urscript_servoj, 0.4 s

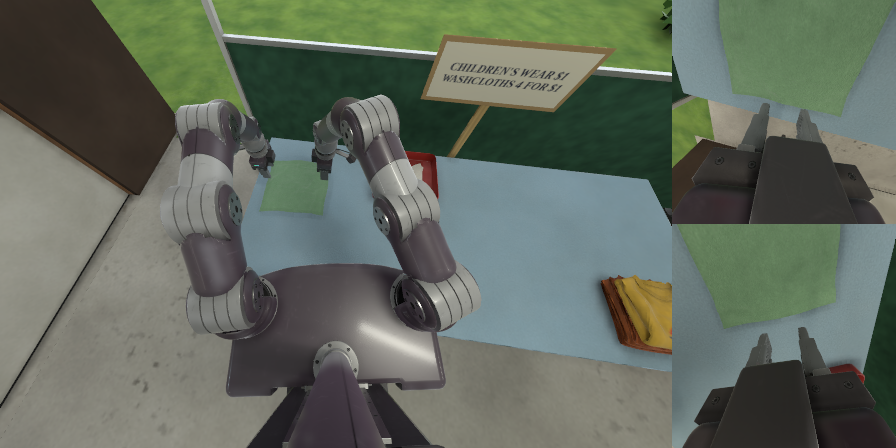R joints -23 66 -11 84 0 32 -59, 550 23 128, 14 5 -99, 98 -13 13, 41. L joints 6 49 24 66 0 33 -104, 574 242 117, 14 1 -99, -98 14 -13, 41. Torso joints 741. Base. Camera 3 3 836, 42 -2 -91, -3 -100 0
servoj([-0.4063, 1.1551, -0.1896, 1.4634, -0.0082, 0.5613, -1.0280]) # right
rq_move(145) # right
servoj([0.1002, 0.8564, 0.4206, 1.1532, 0.0071, 0.5730, -1.8160]) # left
rq_move(144) # left
set_torso([0.741])
set_base([0.000, 0.000, 0.0000])

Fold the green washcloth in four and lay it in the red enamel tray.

servoj([-0.4036, 1.1565, -0.1898, 1.4614, -0.0049, 0.5616, -1.0334]) # right
servoj([0.0982, 0.8575, 0.4200, 1.1520, 0.0036, 0.5739, -1.8114]) # left
set_base([0.001, 0.022, 0.0196])
